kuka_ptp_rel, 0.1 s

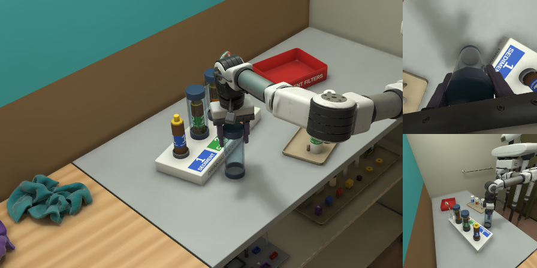R joints -88 105 94 106 77 81 -161, 642 279 974, 1 0 -100, 58 81 1, 58. Torso joints 667. Base. Camera -278 1194 1949, 61 -53 -59, -70 -71 -8

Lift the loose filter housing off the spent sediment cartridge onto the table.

PTP_REL {A1 0.17, A2 -0.21, A3 0.19, A4 -0.18, A5 0.12, A6 0.02, A7 0.41}
GRIP(47.9)
